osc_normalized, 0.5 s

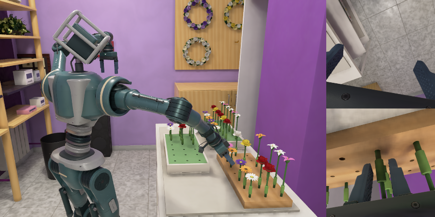R 374 -645 76, 36 -50 -79, 81 59 -1, 26. L 374 164 464, 0 0 -100, 0 100 0, 110. Base. Camera -700 -972 639, 80 54 -26, 56 -83 0

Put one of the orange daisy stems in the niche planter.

[0.002, -0.002, -0.001, 0.000, 0.000, 0.000, 1.00, 0.000, 0.000, 0.000, 0.000, 0.000, 0.000, -1.00, 0.000, 0.000, 0.000]
